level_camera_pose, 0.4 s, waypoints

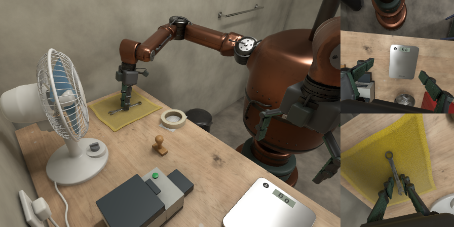R -224 537 783, -20 97 -13, 52 0 -85, 27. L 277 371 312, 0 100 0, 52 0 -85, 138. Camera 565, 0 60 80, 100 1 0
R444634446480597487552500415027 L569593328500600500552500415138

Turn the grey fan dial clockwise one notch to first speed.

R444632446480597488552500415035 L569593328500600500553500415138
